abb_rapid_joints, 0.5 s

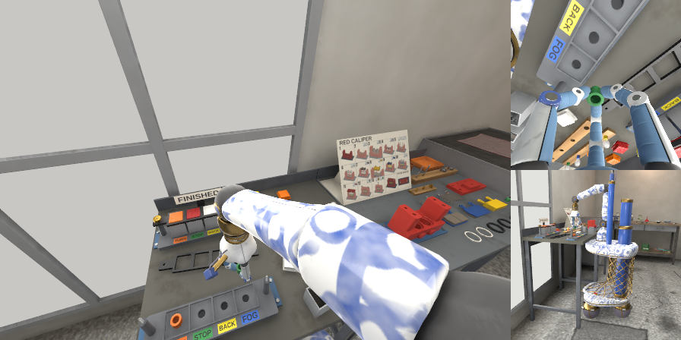R joints -12 -9 22 125 3 63 12, 297 170 955, 1 -1 -100, 93 36 0, 19, tips 0 -18 146, 15 8 146, -16 9 146. Torso joints 422. Base. Head -4 34. Camera 28 145 1465, 83 -5 -56, -6 -100 0
MoveAbsJ [-12.3,-8.9,21.7,125.2,2.7,63.3,11.7], vmax, fine, tool0;
g_MoveTo 19.1;
Set_thumb [0.0,-17.8,145.5];
Set_index [14.7,8.0,145.9];
Set_middle [-15.5,9.4,145.8];
Set_torso [421.7];
Set_base [0.0,0.0,0.0];
Set_head [-3.6,34.1];

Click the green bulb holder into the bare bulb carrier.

MoveAbsJ [-20.2,-5.2,34.2,123.8,3.6,60.5,31.7], vmax, fine, tool0;
g_MoveTo 4.1;
Set_thumb [0.0,1.4,134.8];
Set_index [-11.3,-6.1,128.6];
Set_middle [9.1,-5.5,129.0];
Set_base [0.1,0.0,0.0];
